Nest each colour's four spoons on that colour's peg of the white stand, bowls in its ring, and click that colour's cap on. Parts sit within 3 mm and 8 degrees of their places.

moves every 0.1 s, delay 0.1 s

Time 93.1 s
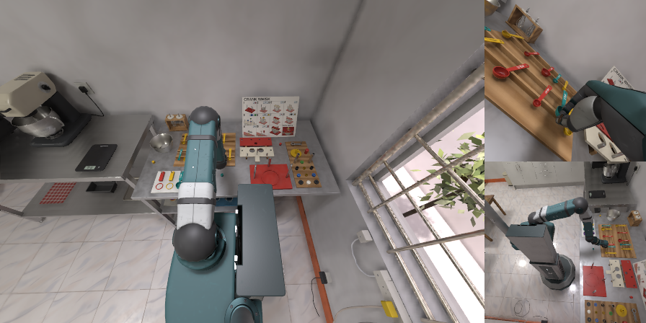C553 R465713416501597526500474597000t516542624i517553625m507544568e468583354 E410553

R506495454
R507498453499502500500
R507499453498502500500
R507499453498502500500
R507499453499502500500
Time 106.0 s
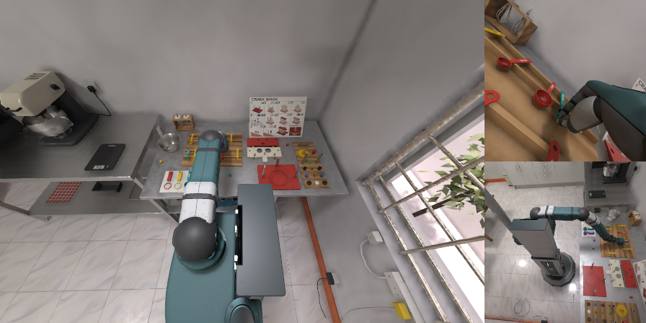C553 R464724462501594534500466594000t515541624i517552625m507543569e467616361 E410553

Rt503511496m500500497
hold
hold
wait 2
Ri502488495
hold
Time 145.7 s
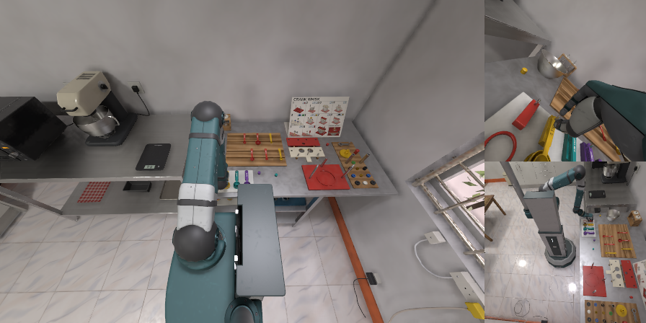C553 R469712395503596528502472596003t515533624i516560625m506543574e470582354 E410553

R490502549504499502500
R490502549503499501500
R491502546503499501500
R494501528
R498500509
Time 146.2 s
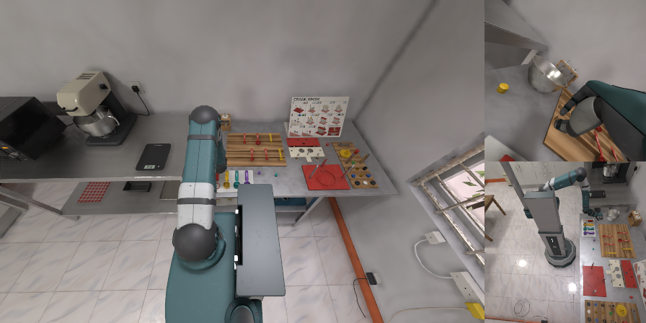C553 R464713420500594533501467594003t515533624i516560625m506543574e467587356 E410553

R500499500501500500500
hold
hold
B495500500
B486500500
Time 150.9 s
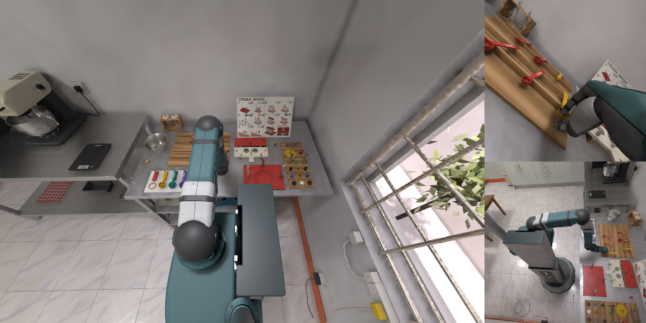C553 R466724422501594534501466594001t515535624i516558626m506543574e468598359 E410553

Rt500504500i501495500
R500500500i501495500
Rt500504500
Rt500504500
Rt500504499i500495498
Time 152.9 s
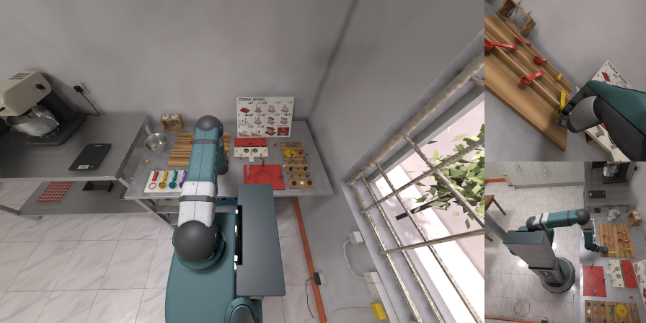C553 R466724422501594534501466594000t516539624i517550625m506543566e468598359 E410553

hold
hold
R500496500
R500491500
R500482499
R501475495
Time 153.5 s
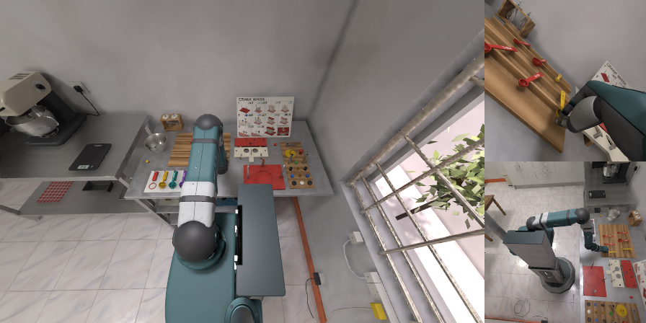C553 R466720422501594534501466594000t516539624i517550625m506543565e468594358 E410553

R503476481500501500500
R504480467
R505488459499501500500
R505495455499502500500
R506498453499502500500
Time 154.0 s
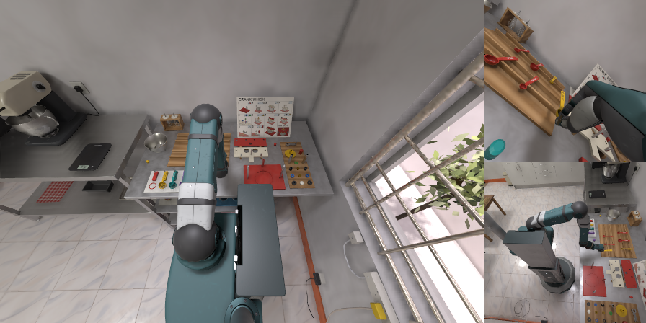C553 R468711404502594534503466594000t516539624i517550625m506543565e469583354 E410553

R506499452499502500500
R505499452498502500500
R505499453498502500500
R506499453499502500500
R506499456499502499500
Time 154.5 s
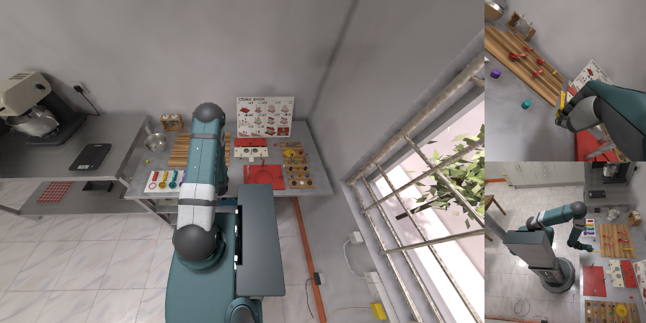C553 R471710378503595531506468595000t516539624i517550625m506543565e472583354 E410553

R503500472
hold
hold
hold
hold
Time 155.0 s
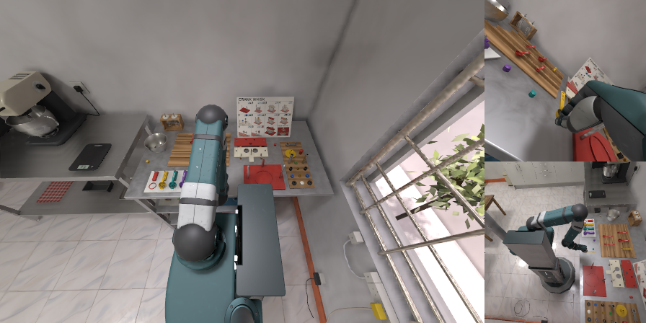C553 R471710371504595531507469595000t516539624i517550625m506543565e473585355 E410553

B505500500
B514500500
R499500500 B524500499
B534500499
B543500499
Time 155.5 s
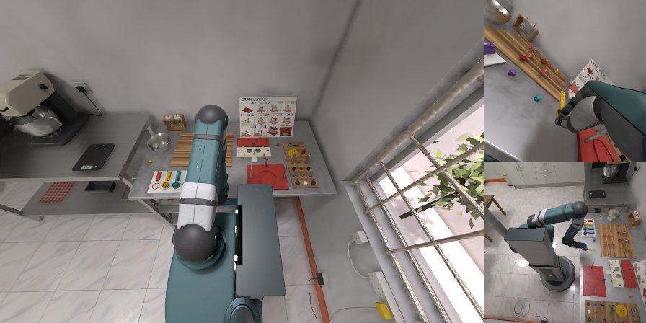C553 R471710371504595531507469595000t516539624i517550625m506543565e473585355 E410553

B550500498
B556500498
B561500498
B565500498
B567500498
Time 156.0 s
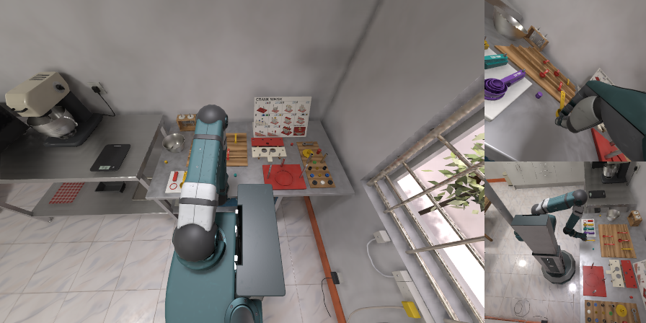C553 R471710371504595531507469595000t516539624i517550625m506543565e473585355 E410553

B568500498
B567500498
B564500498
B560500498
B556500498
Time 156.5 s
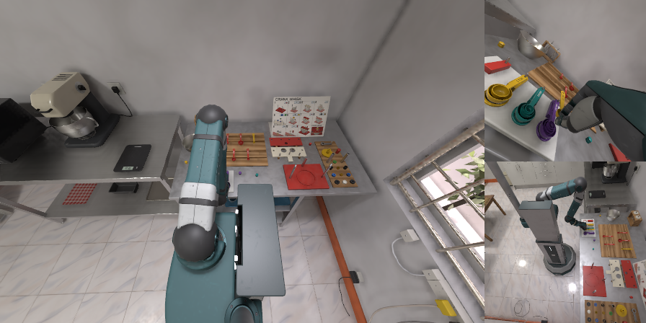C553 R472710371504595531507469595000t516539624i517550625m506543565e474585355 E410553

B549500498
B540500498
B531500499
B522500500
B512500500
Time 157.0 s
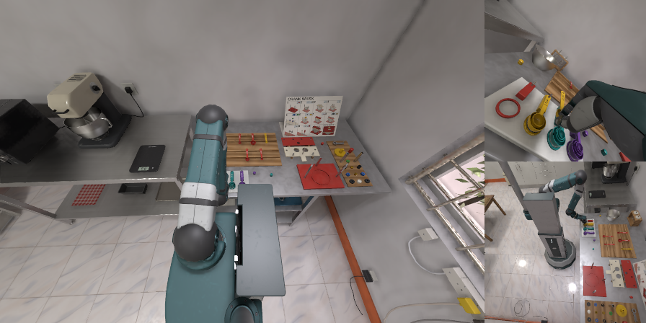C553 R472710371504595531507469595000t516539624i517550625m506543565e474585355 E410553

hold
hold
hold
hold
R494507500496501503500
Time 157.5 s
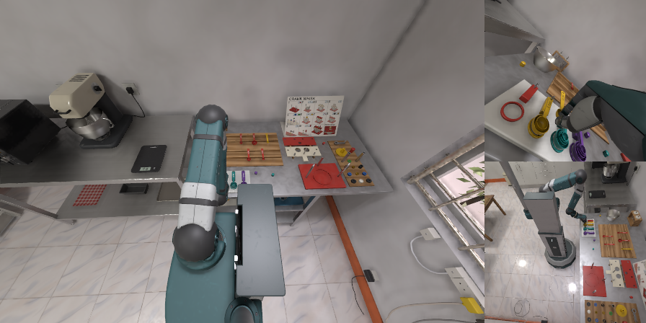C553 R471710371504595531507469595000t516539624i517550625m506543565e474585355 E410553

R491513499493501505500
R493511499495501504500
R497507500
R499508500
R500509500
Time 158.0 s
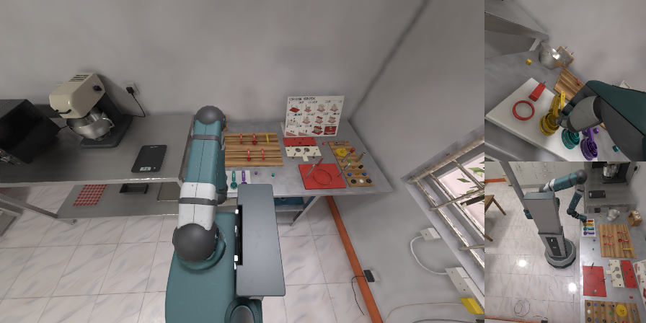C553 R469716371499597524509476597000t516539624i517550625m506543565e472587356 E410553

R500509500
R500508500
R500504500
hold
hold
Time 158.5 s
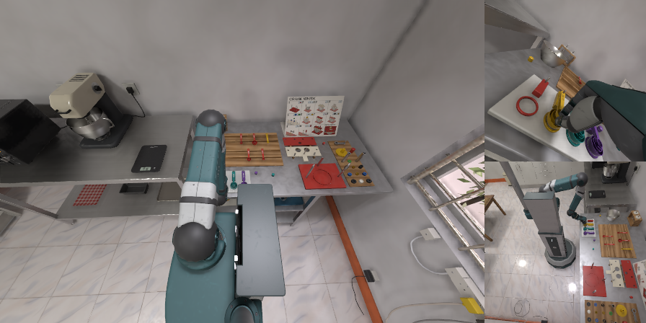C553 R469719371499597524509476597000t516539624i517550625m506543565e472591357 E410553

Rt501506498i501494498
R500500500t499500500i500501500
Rt500497500i500503501
Rt500496500i499505501
Rt500493500i498512501m500500502
Rt500493500i498511500m500500505
Rt500498500i499507499m500500506
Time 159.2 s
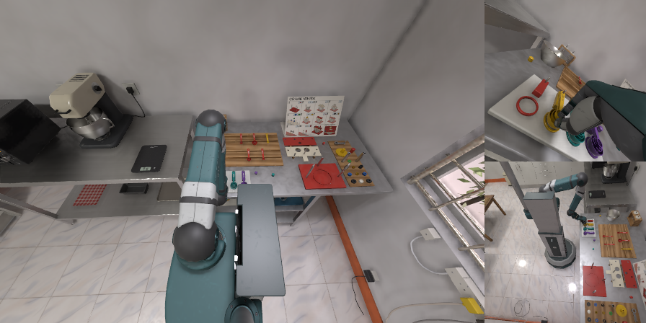C553 R469719371499597524509476597002t515533625i516556627m506543566e472591357 E410553

Rt500501500m500500502
Rm500500502
Rm500500502
hold
Rm500500502
Ri500499500m500500502
hold
R500494500
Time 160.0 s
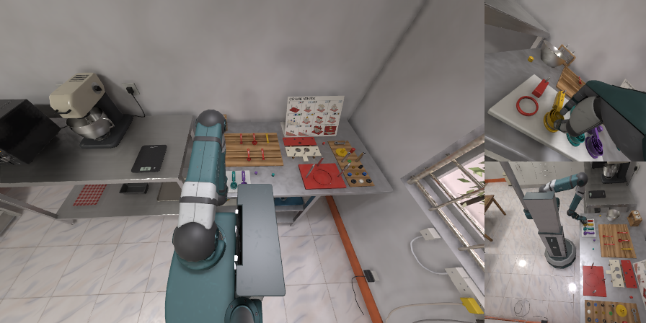C553 R469719371499597524509476597004t515533625i515561625m507543574e472591357 E410553

R500486500
R500471500
R500458503
R498465519501499500500
R496481537502498500500
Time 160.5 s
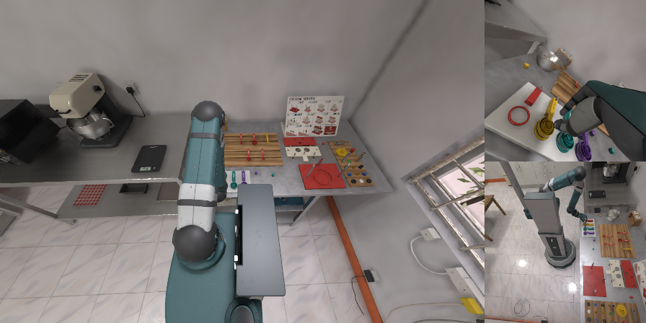C553 R469705372499597525509476597004t515533625i516560625m507543574e471573349 E410553

R495492548503498500500
R495497551503498500500
R495499550504498500500
R494499550504498500500
R494499551503498499500
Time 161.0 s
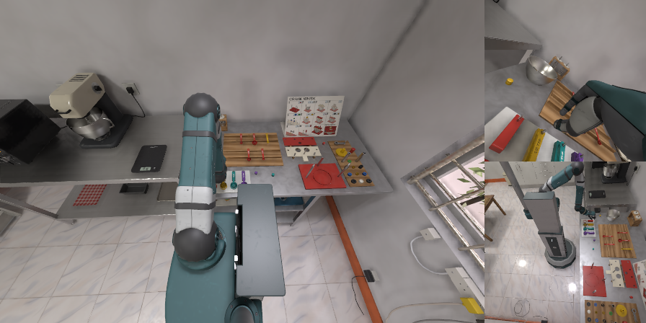C553 R466702399499595530506470595004t515533625i516560625m507543574e468573349 E410553

R495498551503498499500
R495499551504499500500
R495499551504499500500
R495499550504498499500
R494499550504498499500
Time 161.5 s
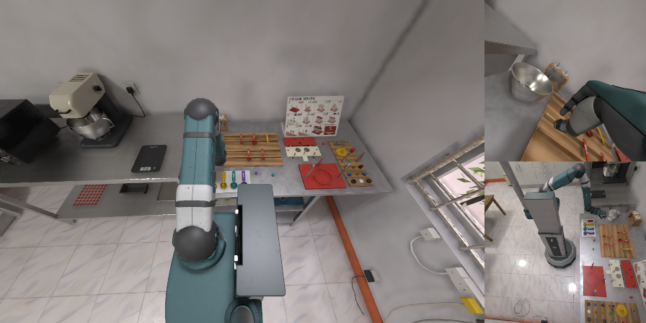C553 R463701427499594535502465594004t515533625i516560625m507543574e467580353 E410553

R494499550503499499500
R495499550503499499500
R495499550504499499500
R495499548504499499500
R497499531
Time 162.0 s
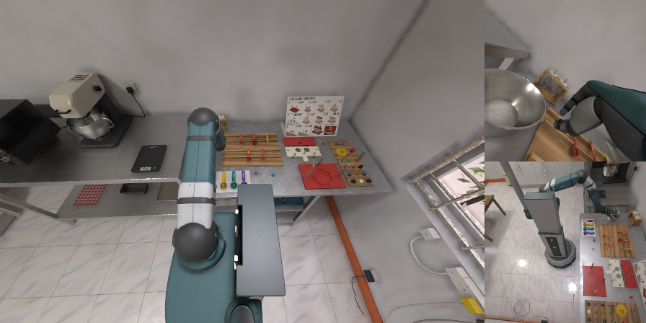C553 R461701455499591540499460591004t515533625i516560625m507543574e465593358 E410553

hold
hold
R500500499501500500500
hold
B495500500
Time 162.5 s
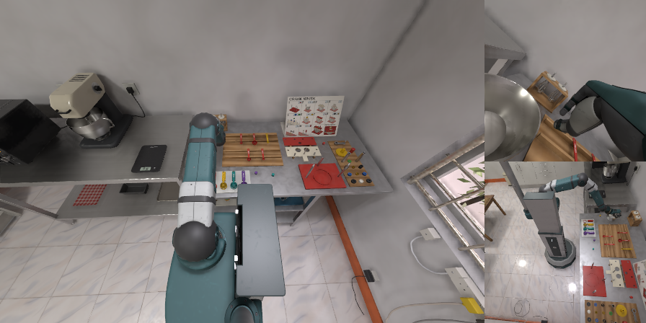C553 R460700460499591542499458591004t515533625i516560625m507543574e465595359 E410553

B486500500
B476500500
B466500501
B456500502
B448500502
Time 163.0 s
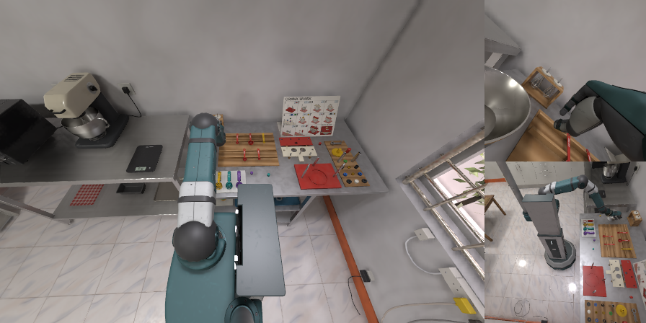C553 R461701460500591542498458591004t515533625i516560625m507543574e469595358 E410553

B442500502
B437500502
B435500502
B434500503
B434500503
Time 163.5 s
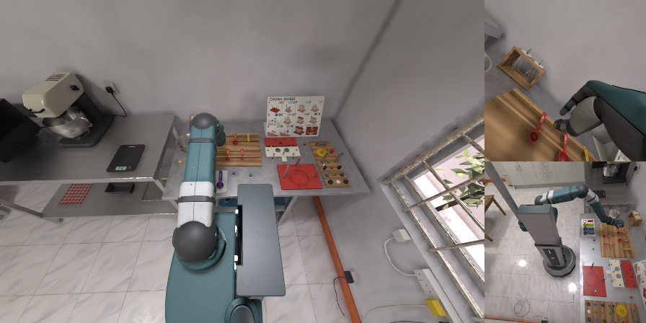C553 R460700460500591542499458591004t515533625i516560625m507543574e469595358 E410553

B436500502
B440500502
B447500502
B454500502
B462500501
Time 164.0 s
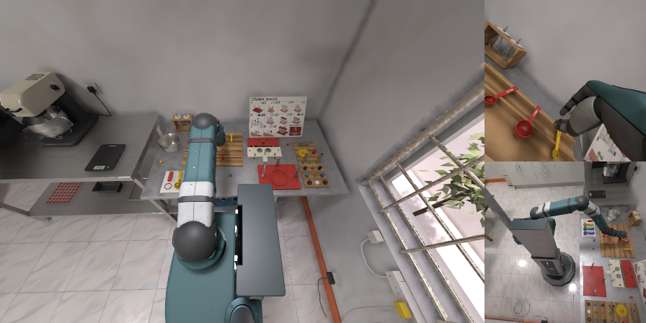C553 R460700460499591542499458591004t515533625i516560625m507543574e467595358 E410553

B472500501
B482500500
hold
hold
hold
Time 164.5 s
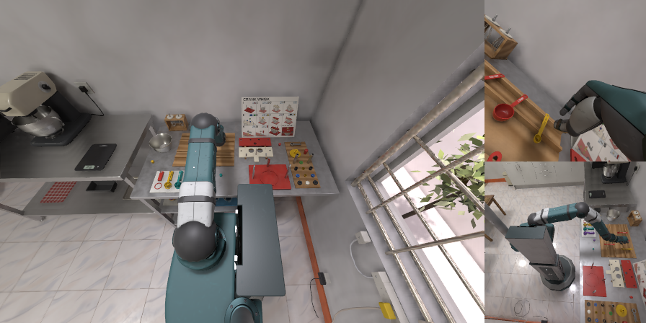C553 R460700460499591542499458591004t515533625i516560625m507543574e465595358 E410553

hold
hold
R502512501
R503524502500501500500
R505528503
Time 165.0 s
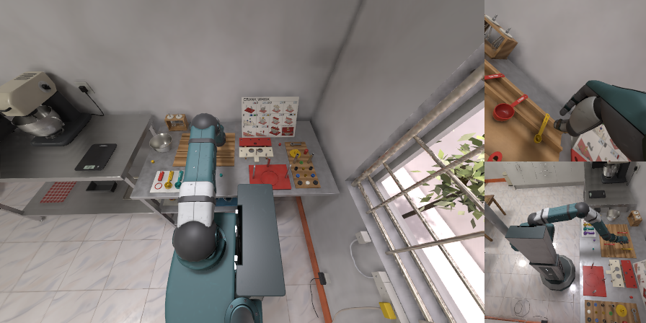C553 R461704461500591542499458591004t515533625i516560625m507543574e466600360 E410553

R505527502
R504525501500501500500
R502522500
R501513500
hold
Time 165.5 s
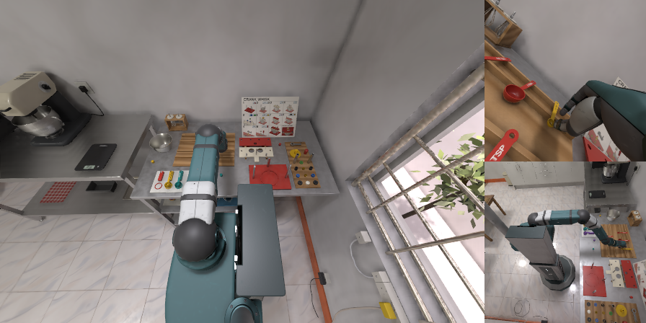C553 R462718461500591542500458591004t515533625i516560625m507543574e466611361 E410553

hold
R500500500
R499501500
R499506500501500501500
R500511500
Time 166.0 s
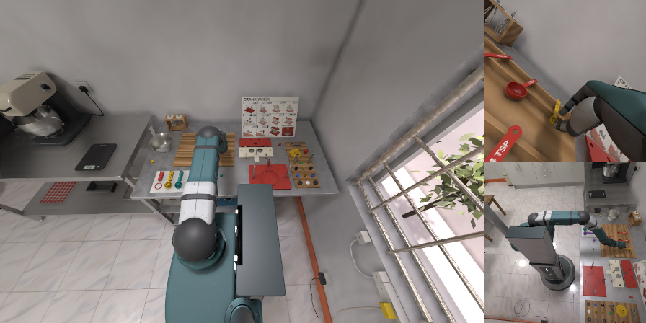C553 R462718462500591542500458591004t515533625i516560625m507543574e466612361 E410553

R501511500500501501500
R501509500
R500507500500500500500
R500506500
R500505500
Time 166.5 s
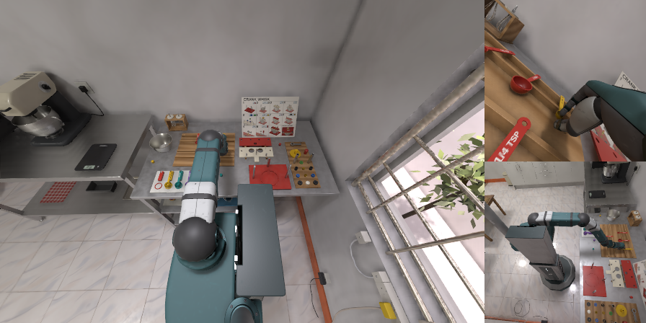C553 R462723462499591542501458591004t515533625i516560625m507543574e466617361 E410553

R500504500
R500502500
hold
hold
R500499502t500504500i500497500
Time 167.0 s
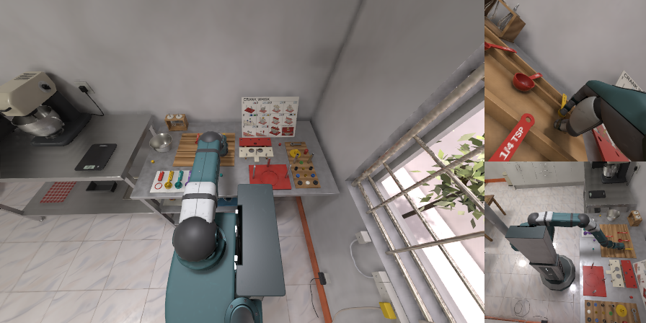C553 R463725462499591542501458591003t515533625i516560625m507543574e466618361 E410553

R500498504t500505500i501495500
Rt500505500
Rt500505500i501495500
Rt500505500i500495500
Rt500505500i500495500
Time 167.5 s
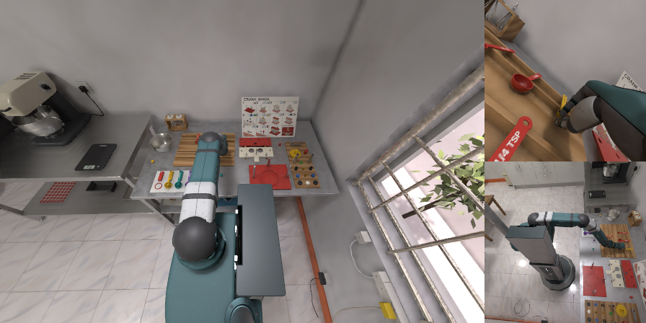C553 R463724463499591542501458591000t515539625i517555626m507543574e466618361 E410553

Rt500505498i500495498
Rt501509496i502491496m500500497
Rt501514494i502488494
Rt502515494i502491495m500500497
Rt502519494i502488495m500500497
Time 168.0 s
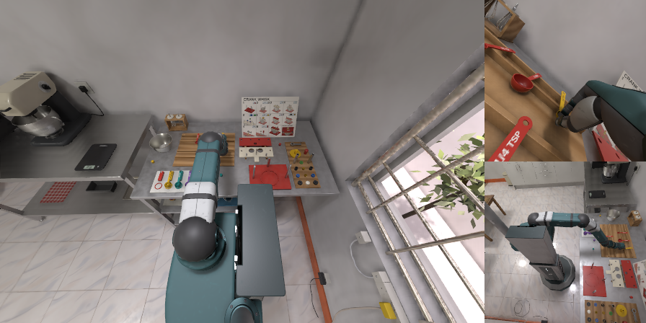C553 R463724463499591542501458591000t514540624i517551625m507543572e466618361 E410553

Rt502518495i502486495m500500497
Rt502516496m500500497
Rt503514496m500500497
hold
Rt504515495i503484494m500500497
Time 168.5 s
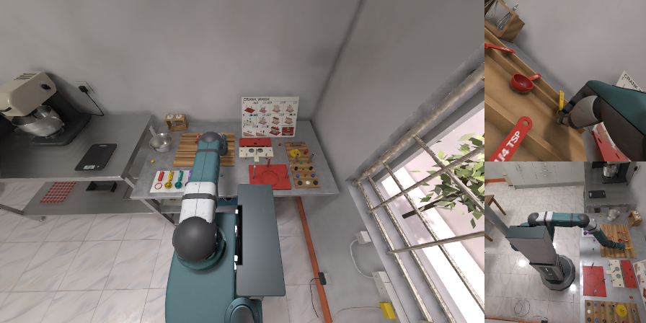C553 R463724463499591542501458591000t514542625i516553626m507543567e466618361 E410553

Rt505515495
hold
Rt506515495
hold
hold
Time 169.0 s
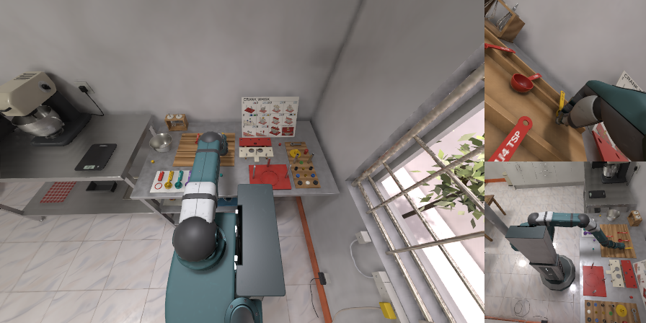C553 R463724463499591542501458591000t516542625i517552626m507543565e466618361 E410553

hold
hold
hold
hold
R500496500
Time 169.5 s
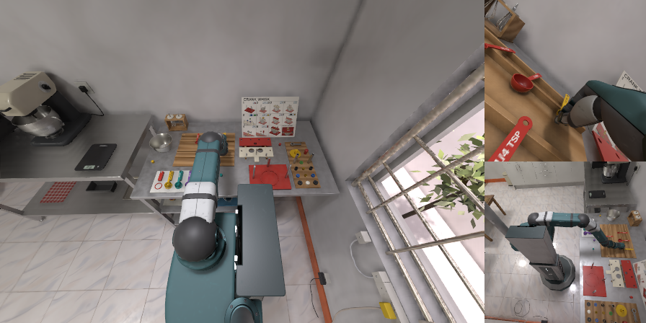C553 R463724463499591542501458591000t518542625i517552626m507543565e466618361 E410553

R500491500
R500482499
R500476494
R501476480
R503480463
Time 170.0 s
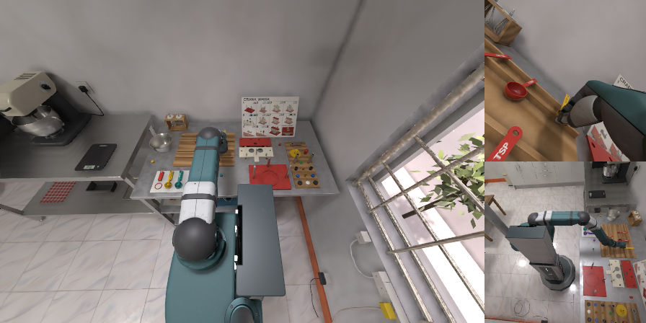C553 R463716461499590543501457590000t518542625i517552626m507543565e466607361 E410553

R504488453499501500500
R504496449
R504500448499501501500
R504500447
R504500447499501500500
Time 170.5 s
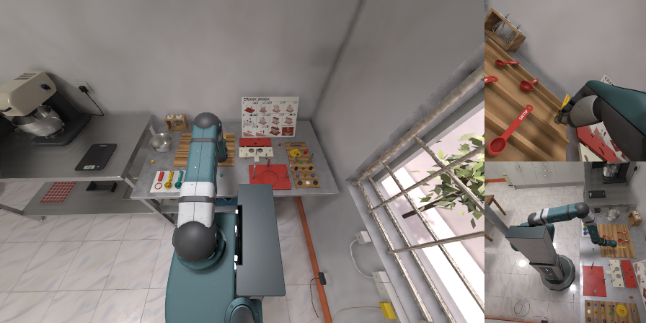C553 R465711434499591542503458591000t518542625i517552626m507543565e468591357 E410553

R504500448
R504500448499501500500
R504500447499501500500
R504500447499501500500
R504500447499501500500
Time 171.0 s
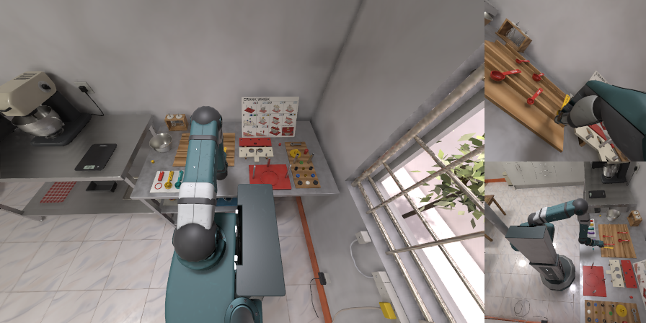C553 R467711406500591541504459591000t518542625i517552626m507543565e469586356 E410553

R504500447499501500500
R504500447499501500500
R504500447499501500500
R504500451499501500500
R503501470499501500500
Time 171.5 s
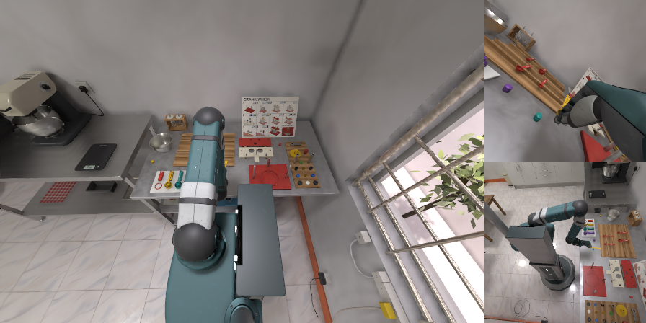C553 R468710377501592540506460592000t518542625i517552626m507543565e471590357 E410553

R501501490
hold
hold
hold
hold
B506500501
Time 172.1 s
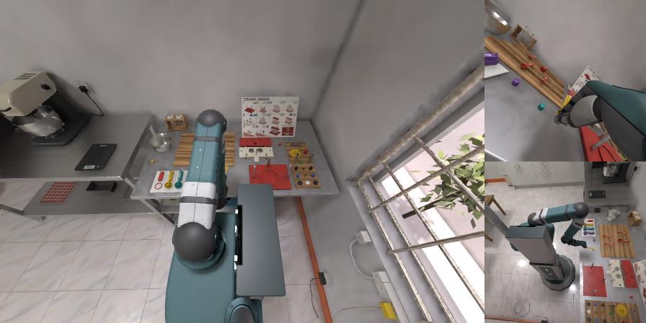C553 R469710372502592539507461592000t518542625i517552626m507543565e472591357 E410553

B518500501
B530500500
B541500500
B550500500
B557500501
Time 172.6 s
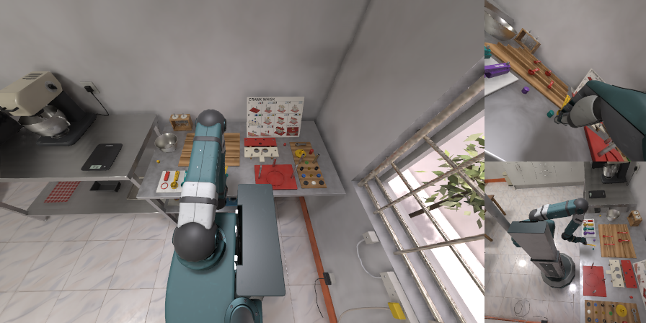C553 R468710372501592539507461592000t518542625i517552626m507543565e468591357 E410553

B562500501
B564500501
B563500501
B558500501
B552500500
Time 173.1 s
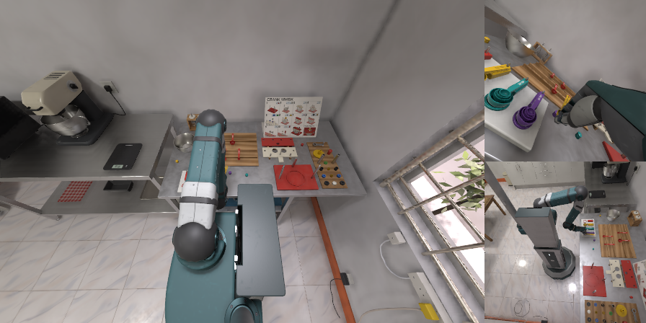C553 R469710372502592539507461592000t518542625i517552626m507543565e469591357 E410553

B544500500
B534500500
B522500500
B509500500
hold
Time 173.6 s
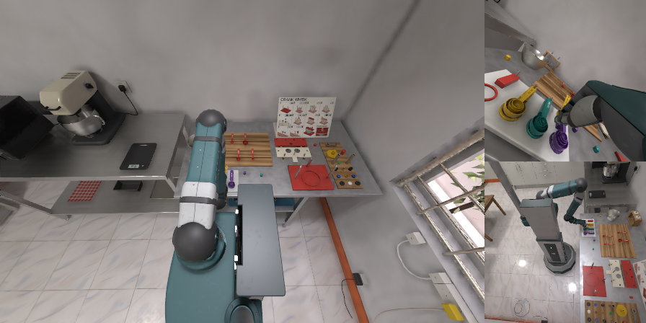C553 R469710372502592539507461592000t518542625i517552626m507543565e472591357 E410553

hold
hold
hold
R490501500497497500500
R481501501495494500500
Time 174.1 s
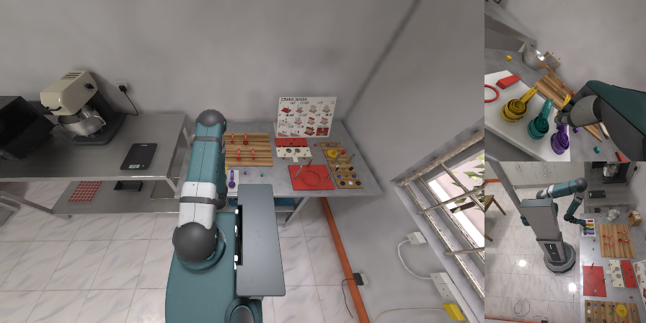C553 R468710372501592539507461592000t518542625i517552626m507543565e470590357 E410553

R476501501494493500500
R476501501494493500500
R477502501494493499500
R477502501494493499500
R480501500495494500500
